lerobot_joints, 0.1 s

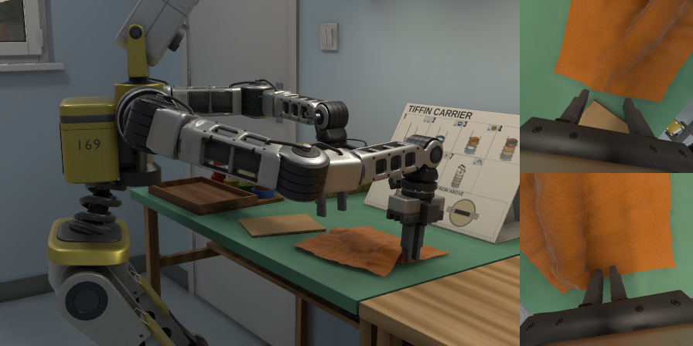R joints 72 37 -68 63 -106 98 -86, 542 -297 17, -9 -1 -100, 94 33 -9, 13. L joints 90 -3 -93 70 -90 86 13, 450 -89 67, 2 -2 -100, -87 -50 0, 60. Torso joints 334. Base. Camera -35 -1438 446, 23 95 -20, 97 -23 -1
{"right_j1.pos": 72.0, "right_j2.pos": 37.5, "right_j3.pos": -68.4, "right_j4.pos": 63.3, "right_j5.pos": -106.1, "right_j6.pos": 97.7, "right_j7.pos": -86.5, "right_grip.pos": 11, "left_j1.pos": 90.2, "left_j2.pos": -3.3, "left_j3.pos": -92.6, "left_j4.pos": 70.3, "left_j5.pos": -89.5, "left_j6.pos": 86.3, "left_j7.pos": 13.5, "left_grip.pos": 54, "t1.pos": 333.7, "forward.pos": 0.0, "left.pos": 0.0, "turn_left.pos": 0.0}

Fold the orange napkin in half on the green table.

{"right_j1.pos": 71.1, "right_j2.pos": 39.0, "right_j3.pos": -68.3, "right_j4.pos": 66.1, "right_j5.pos": -106.1, "right_j6.pos": 97.3, "right_j7.pos": -85.3, "right_grip.pos": 22, "left_j1.pos": 90.1, "left_j2.pos": -3.3, "left_j3.pos": -92.6, "left_j4.pos": 70.2, "left_j5.pos": -89.5, "left_j6.pos": 86.3, "left_j7.pos": 13.5, "left_grip.pos": 54, "t1.pos": 333.7, "forward.pos": -0.1, "left.pos": 0.0, "turn_left.pos": 0.0}
